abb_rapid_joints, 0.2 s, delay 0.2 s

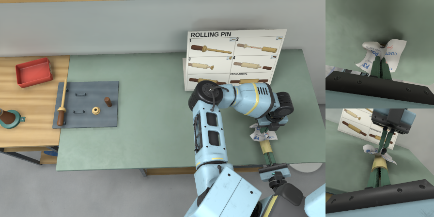R joints 60 11 -106 97 -44 -54 -112, 385 147 40, 71 67 -19, 66 -56 51, 7. L joints 89 44 -94 96 88 -75 -85, 448 210 58, -13 -14 -98, 69 -73 1, 3. Torso joints 490. Base. Camera -76 362 1097, 29 23 -93, 63 -78 0
T_ROB_R: MoveAbsJ [60.0,10.9,-105.9,96.9,-44.1,-54.0,-111.9], vmax, fine, tool0;
T_ROB_R: g_MoveTo 7.0;
T_ROB_L: MoveAbsJ [88.8,44.0,-94.3,96.2,88.3,-74.8,-85.2], vmax, fine, tool0;
T_ROB_L: g_MoveTo 3.4;
Set_torso [489.9];
Set_base [0.0,0.0,0.0];

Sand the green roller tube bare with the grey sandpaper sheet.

T_ROB_R: MoveAbsJ [60.8,10.3,-106.8,96.7,-43.8,-54.5,-114.7], vmax, fine, tool0;
T_ROB_R: g_MoveTo 22.0;
T_ROB_L: MoveAbsJ [88.4,42.5,-95.2,110.3,83.9,-74.8,-69.2], vmax, fine, tool0;
T_ROB_L: g_MoveTo 6.2;
Set_base [-0.1,0.1,0.0];
